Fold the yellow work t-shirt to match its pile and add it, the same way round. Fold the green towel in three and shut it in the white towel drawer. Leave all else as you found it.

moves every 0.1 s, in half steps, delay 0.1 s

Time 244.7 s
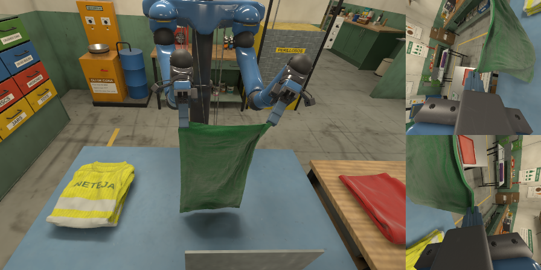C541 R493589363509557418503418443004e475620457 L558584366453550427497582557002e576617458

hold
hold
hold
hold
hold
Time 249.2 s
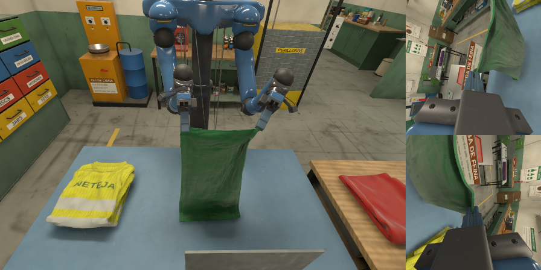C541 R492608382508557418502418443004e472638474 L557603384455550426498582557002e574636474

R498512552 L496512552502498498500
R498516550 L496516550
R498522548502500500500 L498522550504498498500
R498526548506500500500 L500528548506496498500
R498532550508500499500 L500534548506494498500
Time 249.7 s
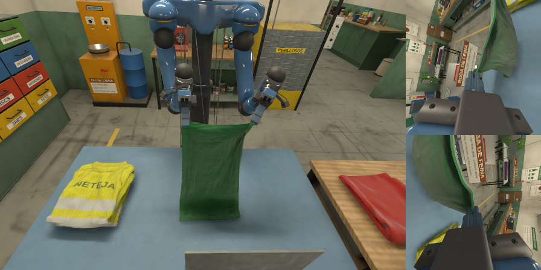C541 R492613396508558419502419442004e471645484 L557608399457552426498581558002e573643484

R498540550506500501500 L498538550506494496500
R498546550506500501500 L498544550508496495500
R498548552506500500500 L496548552508496497500
R498550552506500500500 L496550552508496497500
R498554550508500501500 L498554552508496495500
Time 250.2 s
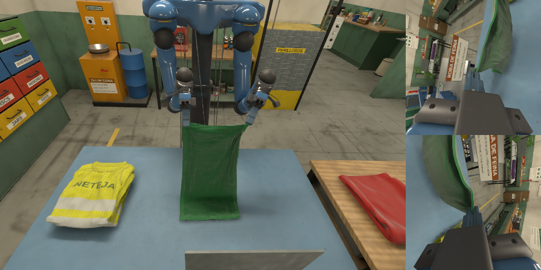C541 R491625410508563423502422437004e468652497 L556620413462558428498578563002e570651497

R498554550508500501500 L498556550508494495500
R498556550506500500500 L498556550508494495500
R498554550506500500500 L498554550508496495500
R498554550508500501500 L498552548506496498500
R498552548508500501500 L498552548506494498500
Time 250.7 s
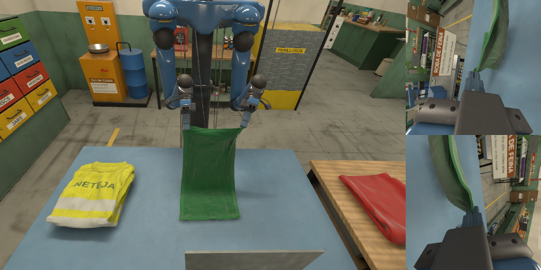C541 R490641424508568427503427432004e461658515 L556635427468564430498573568002e565657517

R498550546508500499500 L498550546508494495500
R498548544510500499500 L498548546512496495500
R498546546514500501500 L498546546516498497500
R500544546516500501500 L498546546518498497500
R500546544518500501500 L500546544518498497500
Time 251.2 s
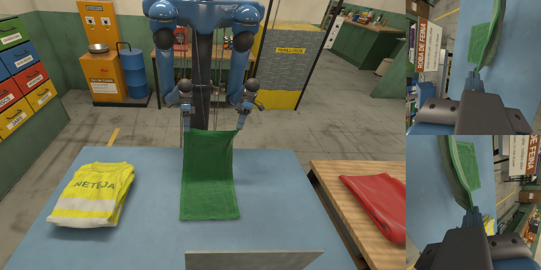C541 R490654437508575434503434425004e454659530 L555649440473572436498566575002e562659536

R498546544518500501500 L500544544518498497500
R498544546516500501500 L498544546518498497500
R498544546516500501500 L498544546518498497500
R498544544518500501500 L498542544516498497500
R499542542518500501500 L500542544516498497500
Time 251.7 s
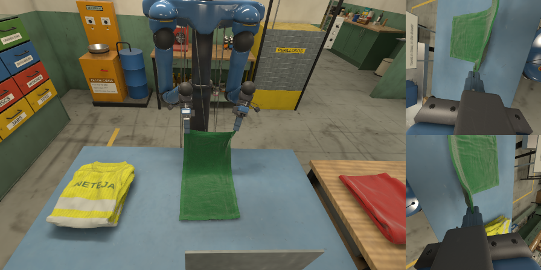C541 R489667450507584447503447415004e449658538 L555661452477582448498553585002e560658548

R499542542516500501500 L499542542518498497500
R499542542516500501500 L499542542518498497500
R497542542518500501500 L497542542518498497500
R497540542518500501500 L497542542518498497500
R499540542516500501500 L499540542518498497500
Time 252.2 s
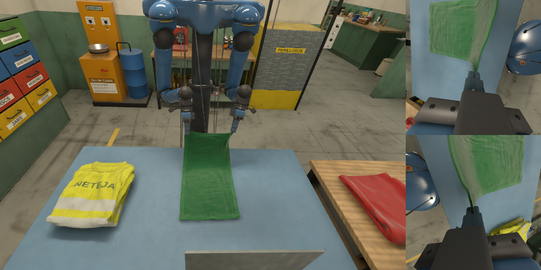C541 R489679462506592462503461408004e444657544 L554673464481590461498539592002e560656558

R499540540516500501500 L499540540516498497500
R499536536516500501500 L499538538516498497500
R500522522 L500522522510498499500
hold
R500500500 L500500500
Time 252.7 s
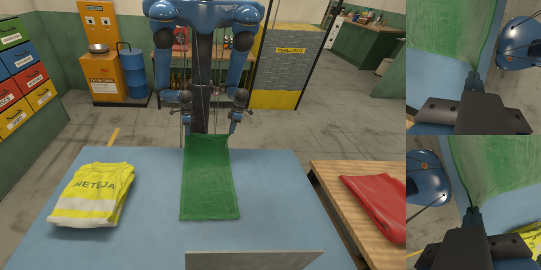C541 R489688470506596472503472404004e441656548 L554682473483595472497528596002e561654564

hold
hold
hold
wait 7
R497500486504500500500 L497500488504500502500
R494500472508500499500 L494502474508500503500
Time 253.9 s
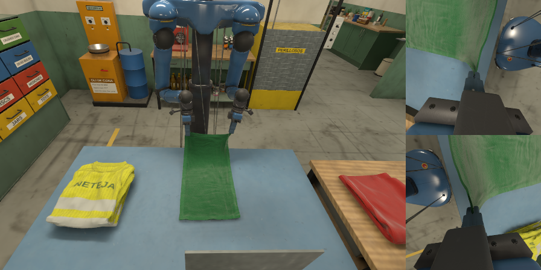C541 R489688470506596472503472404004e441656548 L554682473483595472496528596002e561654564

R491502469510500499500 L493504466510502503500
R493504466510500499500 L493504464510502505500
R495504466510500501500 L495504466508500505500
R495502468510500501500 L495504468508500505500
R495502468508500499500 L495504468510500505500
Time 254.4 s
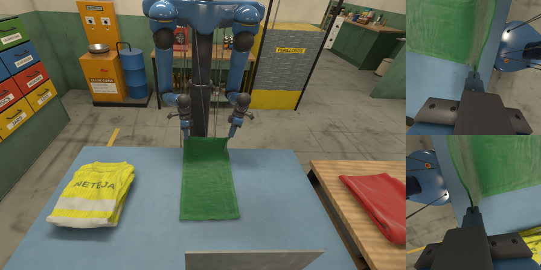C541 R487688462506598481503481402004e449658540 L553683464479596480496520598002e561657550

R497504466508500501500 L499506466510500503500
R501506466510500501500 L501508464508502503500
R501506464512500499500 L501508464510502505500
R501508464512500501500 L501508462510500505500
R501510464510500501500 L501510460510500505500
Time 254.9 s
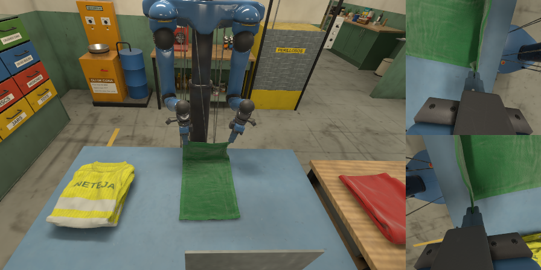C541 R487690452506599490504490401004e455659527 L552685455475596489497510599002e562659535

R501510464510500501500 L501512462510500505500
R501512464510500501500 L503514462512500505500
R501512464510500499500 L501514462512500505500
R501512466512500499500 L501516462510500503500
R501514468510500501500 L503518464508500503500
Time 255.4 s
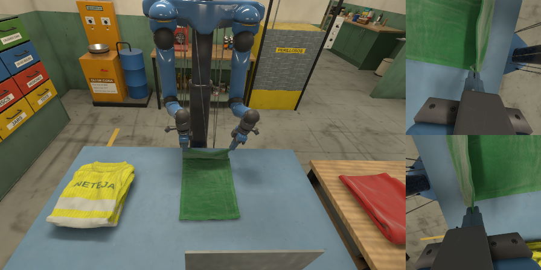C541 R487693442506600501504500400004e459658514 L552689443470595500497499600002e563658519

R501516468508500501500 L501518466508498503500
R501518468508500501500 L501520466508498501500
R500520470508500499500 L501524466508500501500
R500522470508500499500 L501526466510500501500
R502522470508500501500 L501526466510500501500
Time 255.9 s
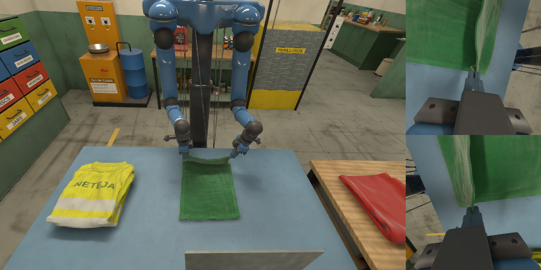C541 R487698433505599510504510401004e462654502 L553695433468594508496490599002e565655507

R502522472510500501500 L501526468508500501500
R502522474510500499500 L502528470508500501500
R500522474508500499500 L502528472508500501500
R500522476508500499500 L502526472508500501500
R500522478506500500500 L500524474506498501500
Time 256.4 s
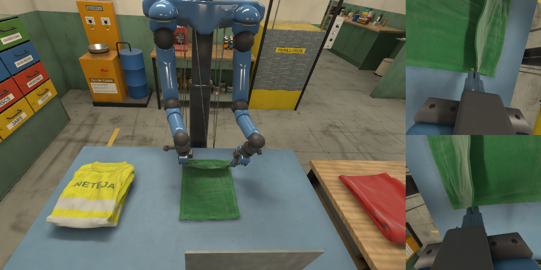C541 R488705425505598519504519402004e464650491 L553703424466593517497481598002e566650494

R500522478504500502500 L500524476504498502500
R500522478504500502500 L502524478504500500500
R502522480506500500500 L502524478506500500500
R500522480506500500500 L500524478506500500500
R500522480504500500500 L500526478504500500500
